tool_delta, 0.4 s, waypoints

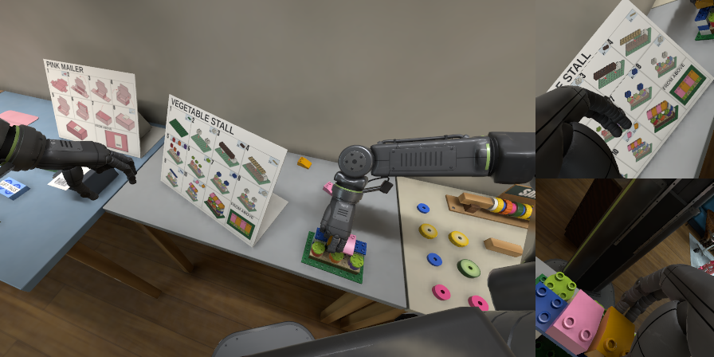R 167 494 219, 0 100 0, -35 0 -94, 43, tips 12 8 104, 20 63 105, 6 63 105, -9 35 47, -18 35 43. L -298 319 247, 0 100 0, -77 0 -64, 54, tips 12 -6 104, 20 -73 105, 6 -73 105, -8 -34 55, -18 -33 50. Base. Head -10 50. Camera 587, 0 77 64, 100 0 0

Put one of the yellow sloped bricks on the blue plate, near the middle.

R501500511500500500485t501515499i499493499m500493499r500500500l501499501 L500500500500500500501t500500500i500500500m500500500r500500500l500500500
